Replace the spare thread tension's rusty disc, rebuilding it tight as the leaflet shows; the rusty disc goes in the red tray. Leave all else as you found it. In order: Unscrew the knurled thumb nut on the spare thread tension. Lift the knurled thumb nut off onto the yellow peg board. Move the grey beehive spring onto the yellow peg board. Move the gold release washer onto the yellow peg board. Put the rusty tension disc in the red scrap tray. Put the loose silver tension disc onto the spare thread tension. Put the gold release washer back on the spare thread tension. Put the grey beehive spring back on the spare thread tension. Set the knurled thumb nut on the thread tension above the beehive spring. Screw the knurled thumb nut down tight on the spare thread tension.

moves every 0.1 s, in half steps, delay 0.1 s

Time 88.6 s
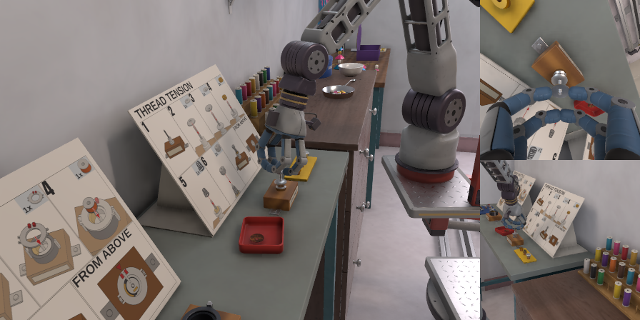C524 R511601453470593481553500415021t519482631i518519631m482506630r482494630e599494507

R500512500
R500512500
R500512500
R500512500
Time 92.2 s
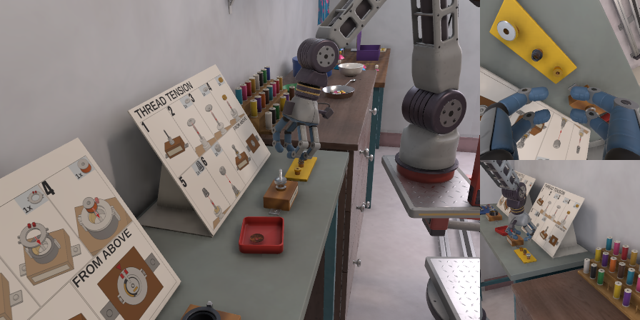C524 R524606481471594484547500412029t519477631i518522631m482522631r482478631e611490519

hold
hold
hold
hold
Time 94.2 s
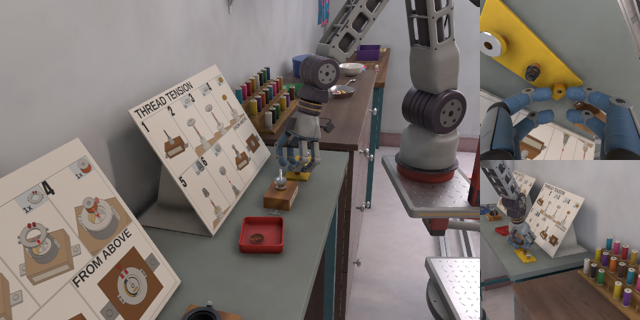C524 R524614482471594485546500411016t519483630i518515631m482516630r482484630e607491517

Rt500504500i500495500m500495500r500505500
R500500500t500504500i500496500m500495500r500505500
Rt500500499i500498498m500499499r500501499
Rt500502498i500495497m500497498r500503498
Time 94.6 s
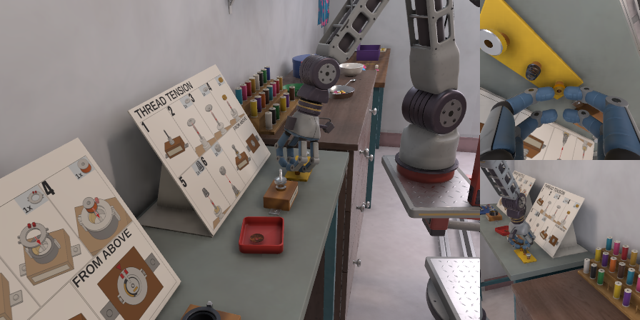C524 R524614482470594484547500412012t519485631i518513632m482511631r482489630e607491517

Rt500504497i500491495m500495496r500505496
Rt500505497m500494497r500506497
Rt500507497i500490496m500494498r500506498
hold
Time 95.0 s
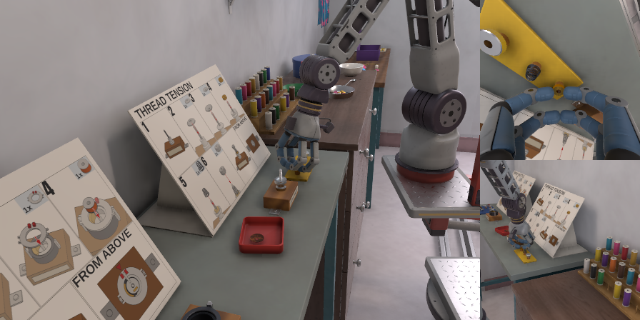C524 R524614482470594484547500412011t519485631i518513631m482506628r482493627e607491517

R500496500i500490495r500503499
R500492500
R500486500
R498478498
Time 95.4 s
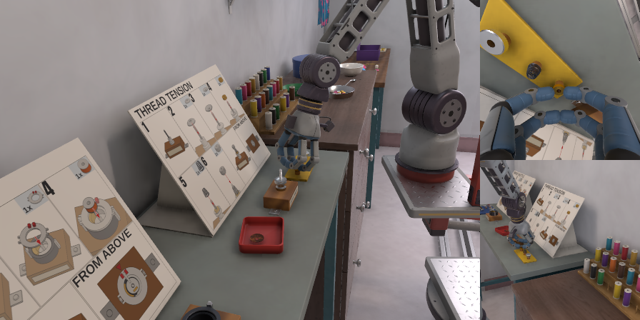C524 R524612482470594484547500412011t519485631i518513632m482506628r482493628e608491518

R493458487
R487442470500498500500
R476438445500496500500
R465444423500494500500
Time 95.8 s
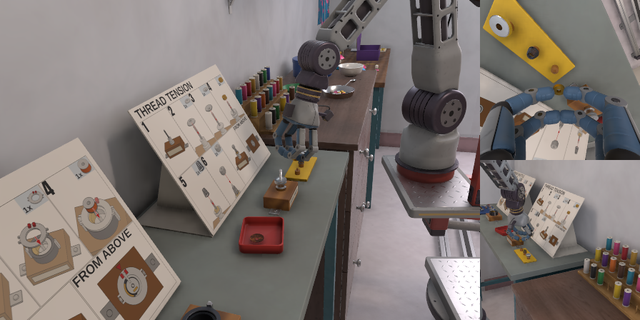C524 R522601475470594484548500412011t519485631i518513632m482506628r482493628e611490518

R456458410500494500500
R457474406498494502500
R463492421498494502500
R474506445
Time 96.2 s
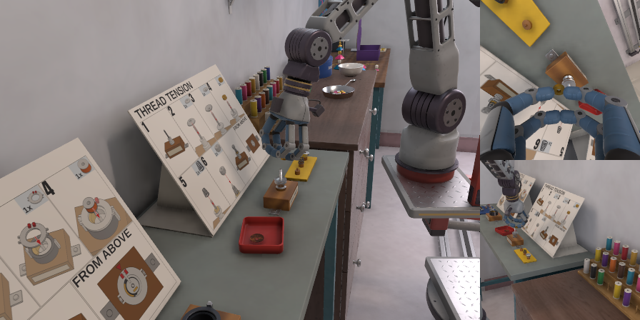C524 R513595457470594482552500415011t519485631i518513632m482506628r482493628e603493510

R487512472
R495510491
hold
hold
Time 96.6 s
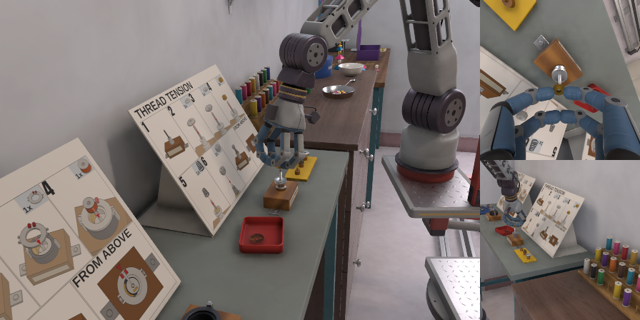C524 R511597453470594482552500415011t519485631i518513632m482506628r482493628e600494508

hold
hold
R500502500
R502508498500498502500
R502510498
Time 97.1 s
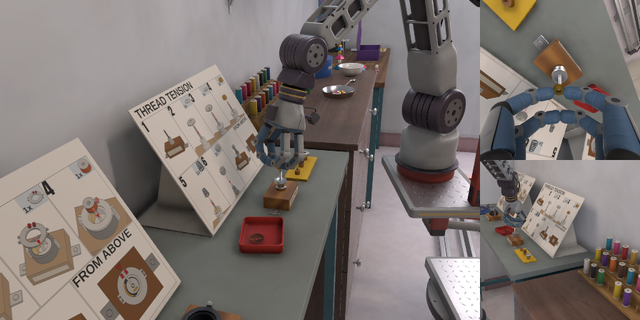C524 R511598453470594482553500415011t519485631i518513632m482506628r482493628e600494508

R502510498
R500512500
R500514500
R500512500
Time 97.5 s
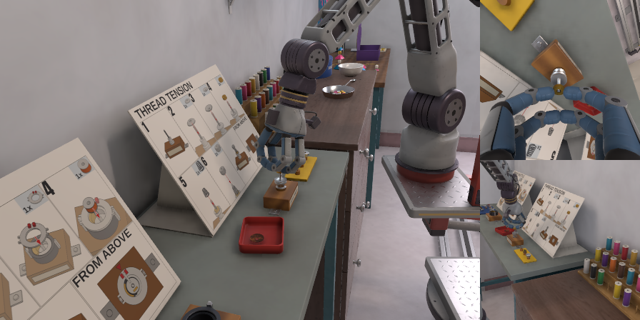C524 R511600453470593482553500415011t519485631i518513631m482506628r482493628e599494507

R500510500
R500510500
R500512500
R500512500
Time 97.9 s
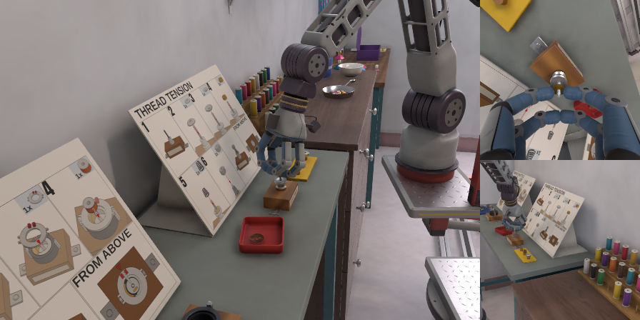C524 R511603453470593481553500415011t519485631i518513631m482506628r482493628e598495507

R500512500
R500512500
R500510500
hold
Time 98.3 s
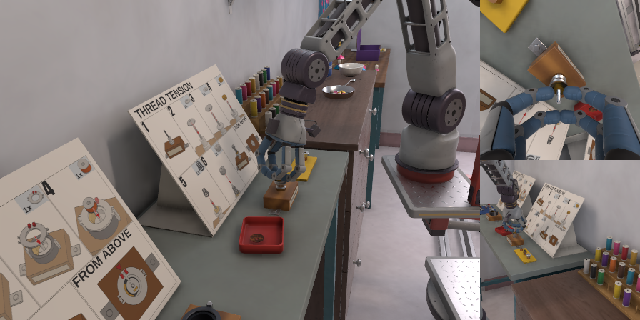C524 R511605453469593481553500415011t519485631i518513631m482506628r482493628e597495506

hold
Rt500504498i500494497m500498499r500502499
Rt500501500i500499500m500499500r500501500
Rt500499500i500501500m500501500r500499500
hold
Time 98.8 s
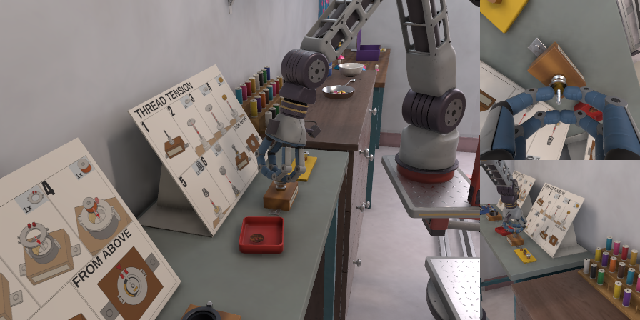C524 R511605453470593482553501415011t519485631i518513632m482506629r482493628e597495506

Rt500498500i500502500m500501500r500499500
Rt500498500m500501500r500499500
Rt500495500i500506500m500504500r500496500
Rt500491500i500510500m500511501r500490501
Rt500490501i500511500m500512502r500488502
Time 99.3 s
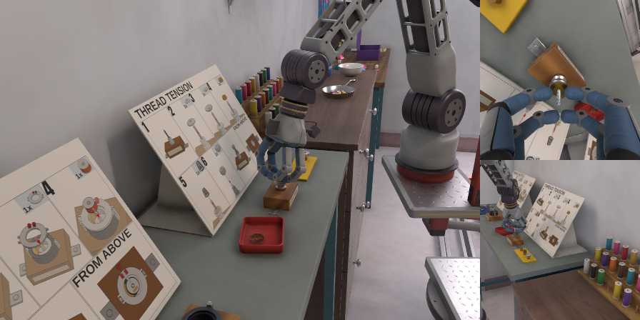C524 R511605453470593482553500415021t519480631i518518631m482511629r482488629e597495506

Rt500494500m500510502
Rt500501500i500501500
Rt500504499
Ri500497499r500499500
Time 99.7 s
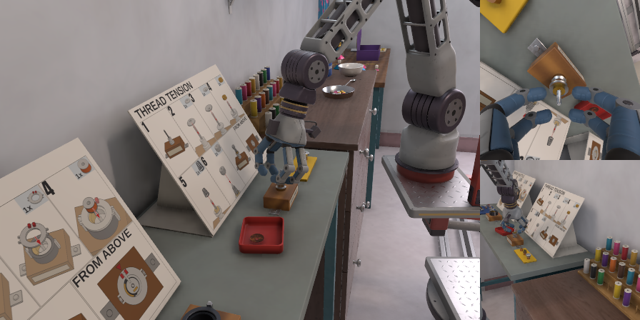C524 R511605453470593481553500415031t519476631i518523631m482521631r482480630e597495506

Ri500498500m500501500
Rt500501500r500499500
R500498500
hold
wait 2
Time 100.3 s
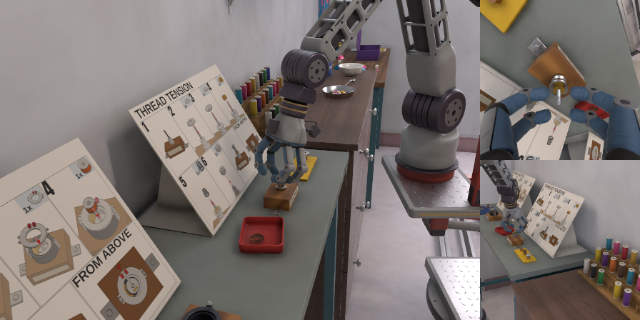C524 R511605453469593481553500415027t519478630i518522631m482521631r482479630e597495506

R500492500
R500482500
R500472500
R500468502
R506470517500502498500
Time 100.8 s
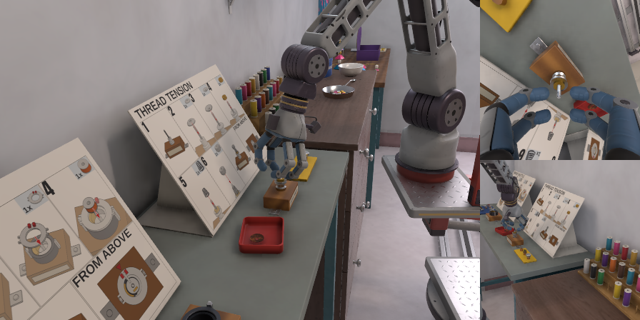C524 R511600453469593481553500415027t519478630i518522631m482522631r482479630e599494508

R514476534
R525486559500504498500
R531492578500506500500
R536500587500508500500
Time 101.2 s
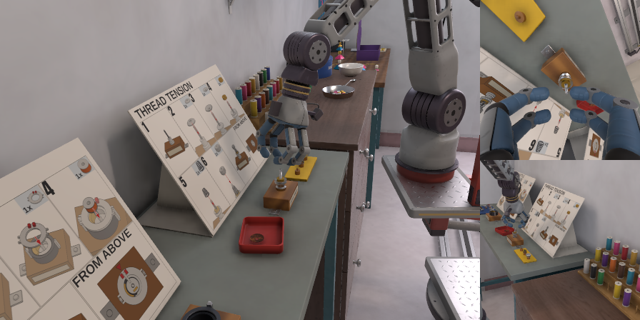C524 R515596462470594482551500414027t519478630i518522631m482522631r482479630e607491514

R536508587502508498500
R536516587502508498500
R534524585502506498500
R531534574502506498500
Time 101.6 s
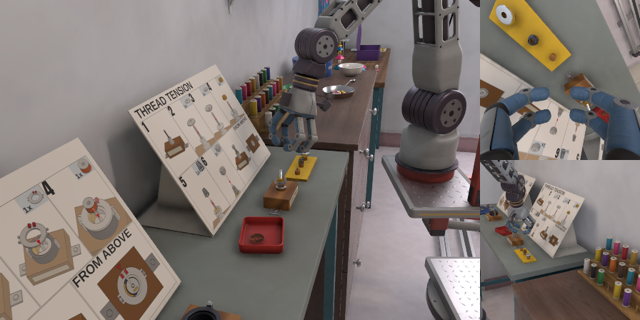C524 R523599481469594484546500411027t519478630i518522631m482522631r482479630e616489521

R525540561502506498500
R516536538
R508526517
R502516504
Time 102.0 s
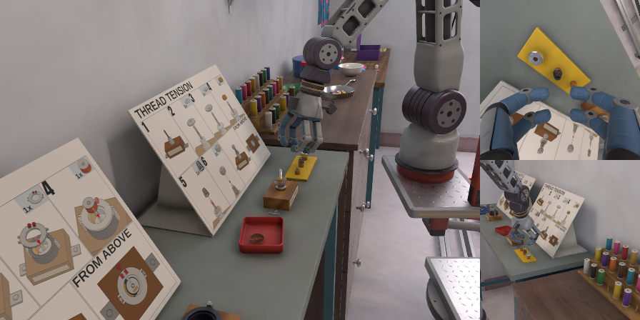C524 R528606492470594486543500410027t519478630i518522631m482522631r482479630e617489522

hold
hold
hold
R500500500
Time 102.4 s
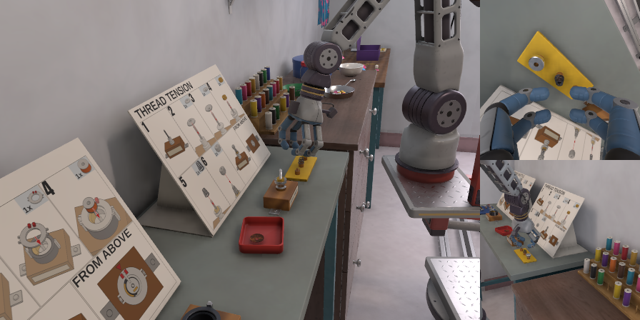C524 R528608492470594486543500410027t519478630i518522631m482522631r482479630e616489522

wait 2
R500508500i500499500
R500514502t500502499i500496498m500496498r500503499
R500522502t500501500i500498500m500499500r500501500
R500528500i500498500m500499500r500501500
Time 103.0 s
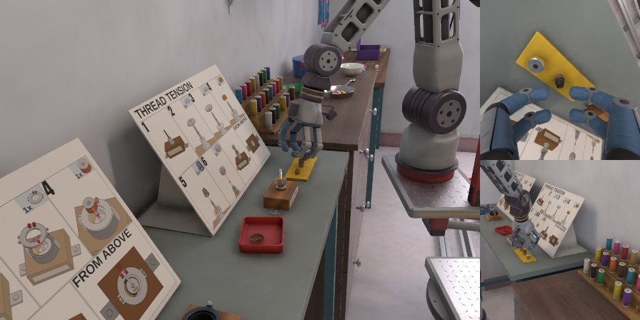C524 R528610493470594486543500410023t519480630i518519630m482520630r482480630e614489522

R500526500t500503499i500496499m500496499r500504499
R500516500t500499500i500499500m500500501r500500501
R500508500t500502499i500497499m500497499r500503499
Rt500500501i500502501m500501501r500499501
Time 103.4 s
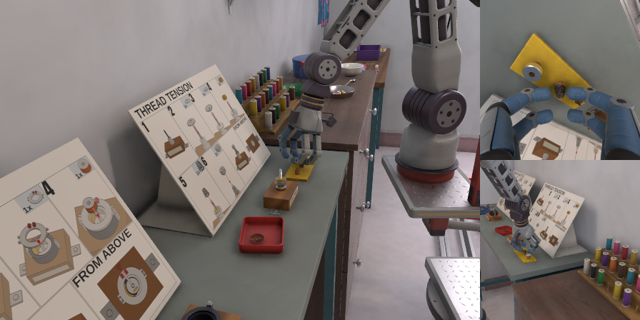C524 R528614493470594486543500410021t519480630i518517630m482518630r482481630e611490521

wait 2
Rt500502500i500498500m500499500r500501500
Rt500505500i500495500m500495500r500505500
Rt500505500
R500500500498500498500t500504500i500495500m500495500r500505500
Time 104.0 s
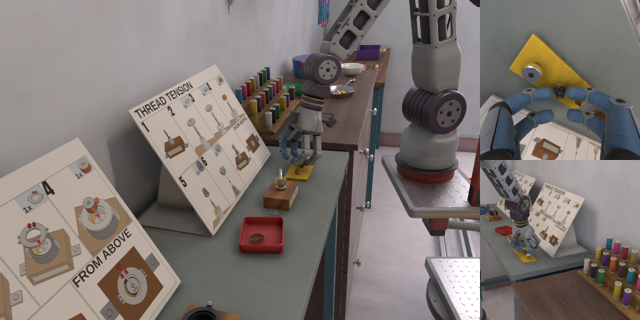C524 R528614493470594486543500410014t519485630i518515631m482515631r482484631e611490521

Rt500503500i500495500m500495500r500505500
R500500500500502500500t500498500i500499500m500499500r500501500
Rt500500498i500496497m500497498r500503498
R500502500500500500500t500503497i500493495m500495496r500505496
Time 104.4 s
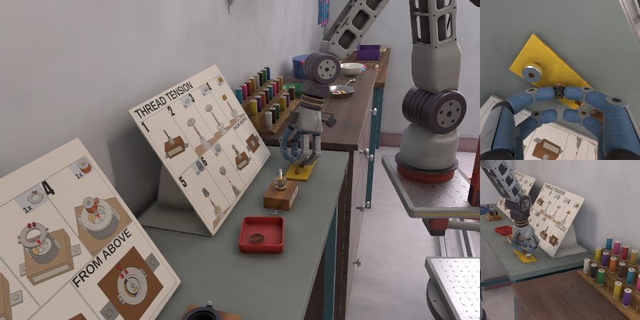C524 R528614492470594486543500410012t519485630i518513631m482512630r482488630e611490521

Rt500505497i500493496m500494496r500506496
R500500500
Rt500506498i500492497m500496499r500504499
R500496500
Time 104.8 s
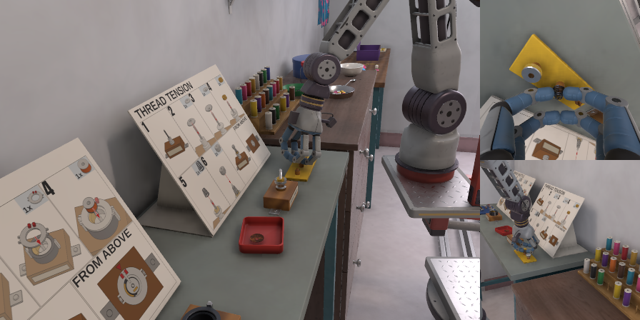C524 R528614493471594486543500410010t519485630i518512630m482507627r482493627e611490521

R500492500t500507498
R500486500
R498478498
R494462485
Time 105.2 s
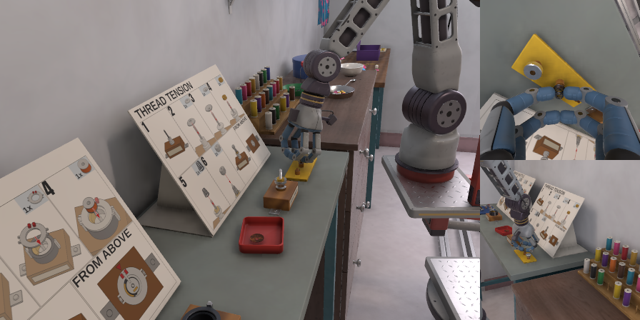C524 R528611492470594486543500410010t519487631i518513631m482506627r482493627e613489521

R487448470500498500500
R476446445500494500500
R465452421500492502500
R461462407498492502500
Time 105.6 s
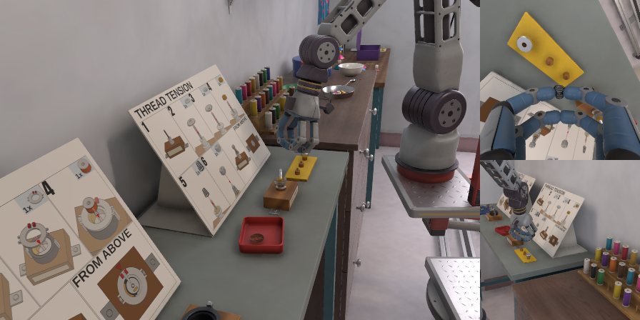C524 R523600481470594485546500411010t519487631i518513631m482506627r482493627e614489520

R459468403498492502500
R457480402498492502500
R461488405498492502500
R469500424
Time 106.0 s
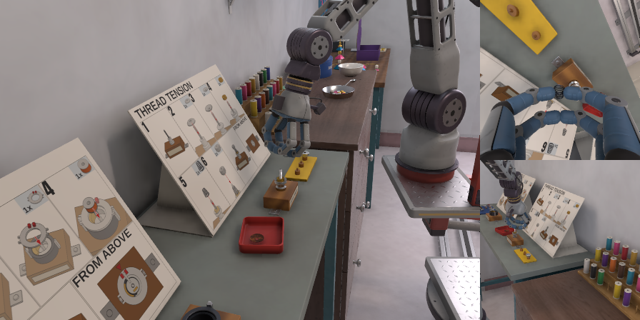C524 R514595460470594482551500414010t519487631i518513631m482506627r482493627e604492512

R476508445500496502500
R487512470
R497510492
R500506502498500500500
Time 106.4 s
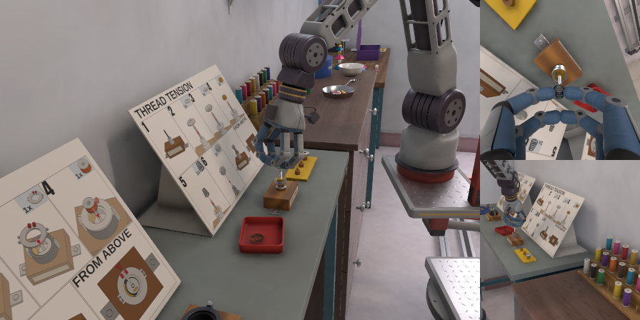C524 R511597453470594482552500415010t519487631i518513631m482506627r482493627e600494508

hold
R500500500
hold
hold
R498504498
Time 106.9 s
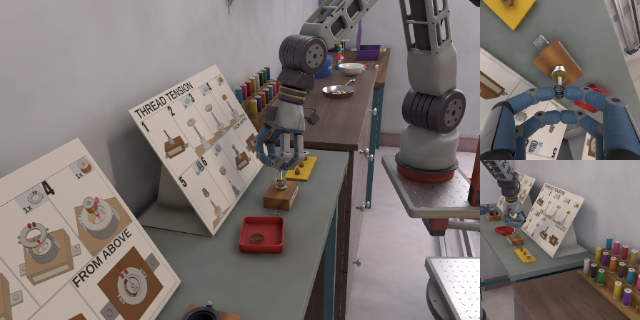C524 R511597453470594481552500415010t519487631i518513631m482506627r482493627e600494508

R498508498
R498512498
R500512500
R500512500
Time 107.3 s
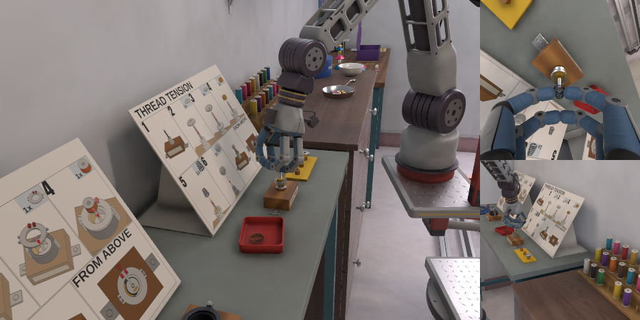C524 R511600453470594481552500415010t519487631i518513631m482506627r482493627e598494507

R500512500
R498512500
R498514500
R500514500
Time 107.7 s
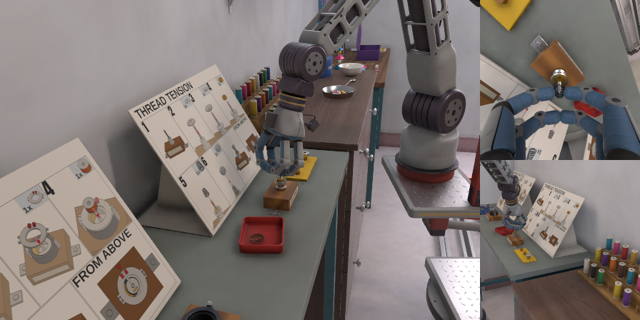C524 R511602453470594481552500415010t519487631i518513631m482506627r482493627e598495507

R500512500
R500512500
hold
R498506498
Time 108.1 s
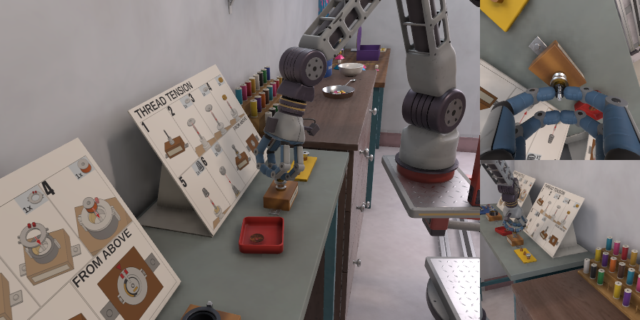C524 R511604453470594481552500415010t519487631i518513631m482506627r482493627e597495506

R498500500
hold
hold
hold
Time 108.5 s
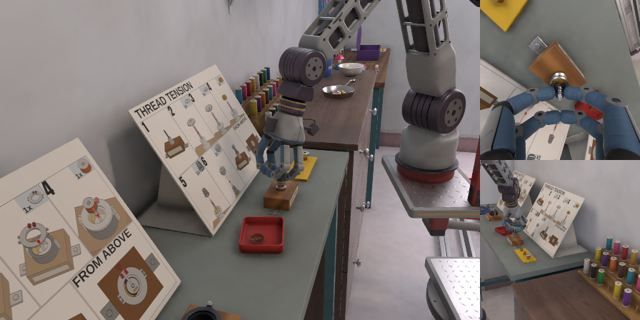C524 R511604453470594481552500415010t519487631i518513631m482506627r482493627e597495506

hold
hold
R500502500
R500504500
R500504500
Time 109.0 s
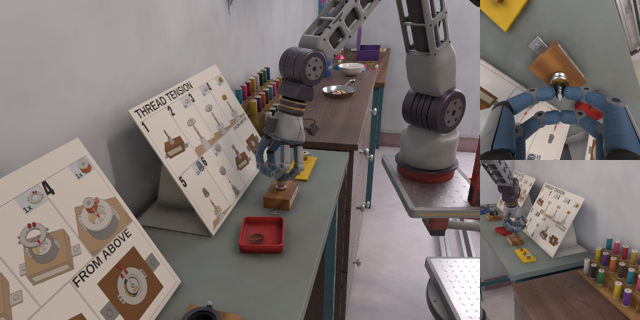C524 R511604453470594481552500415010t519487631i518513631m482506627r482493627e597495506

hold
R500504500
hold
R500500500
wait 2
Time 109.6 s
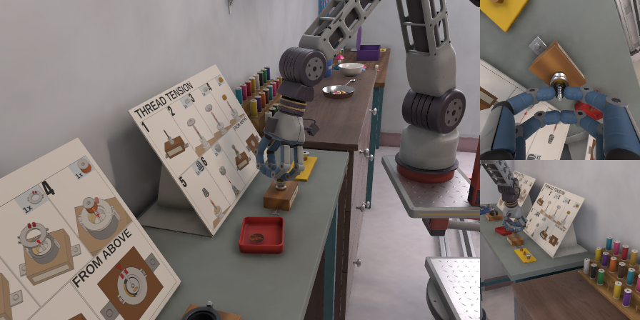C524 R511604453470594481552500415010t519487631i518513631m482506627r482493627e597495506

hold
R500502500t500505497
R500504500t500502499i500496499m500499500r500501500
R500504500500498500500t500499500i500500501m500501500r500499500
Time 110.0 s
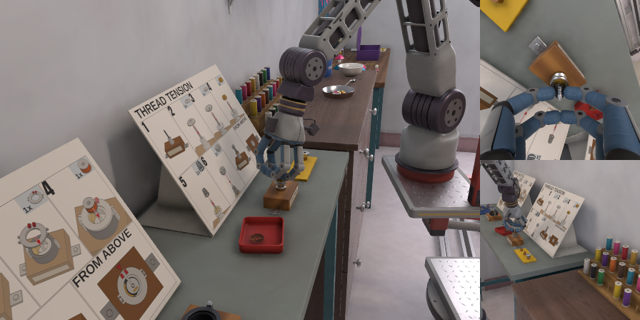C524 R511604453470594481552500415010t519487631i518513631m482506627r482493627e597495506

Ri500501500
R500504500t500499500m500501500r500499500
Rt500499500i500502500m500501500r500499500
Rt500497500i500503500m500503500r500497500
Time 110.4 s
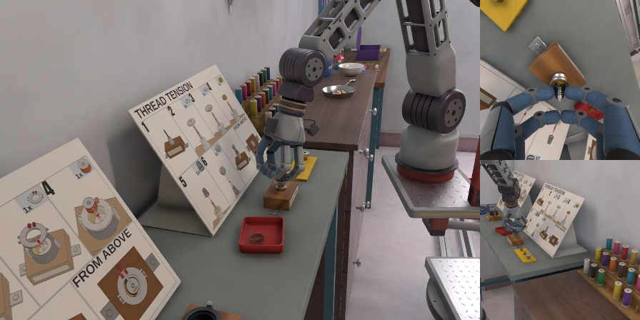C524 R511604453471594481553500415013t519485631i518514631m482508628r482492628e597495506

Rt500494500i500506499m500507500r500493500
Rt500496500i500504500m500508502r500492502
Rt500499499i500501499m500507502
R500498500t500502500i500499500m500504502r500496502
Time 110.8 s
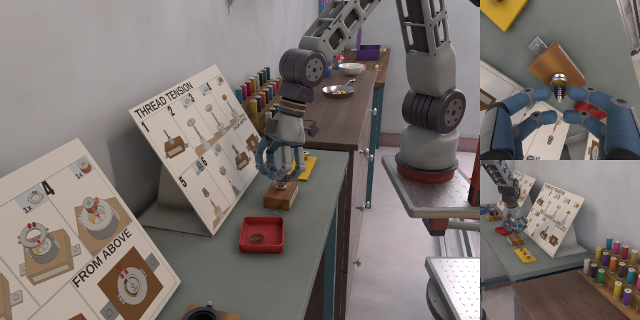C524 R511604453470594481553500415022t519480631i518519631m482514629r482485629e597495506

R500492500t500499500i500502500m500505501r500495501
R500484500i500502500m500504501r500496501
R500474500
R502470502
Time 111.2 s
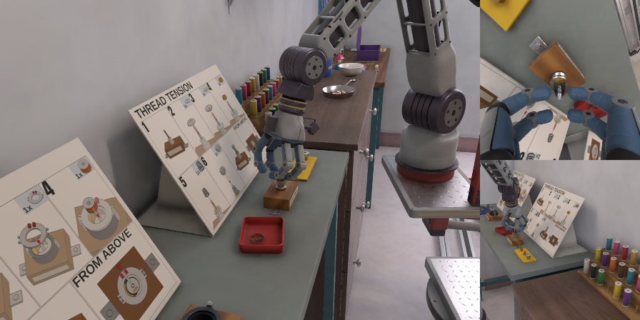C524 R511602453470594481553500415024t519480631i518520631m482519630r482481630e598495507

R506474517502504496500
R514480536503508492500
R523488561503512488500
R531494580504516484500
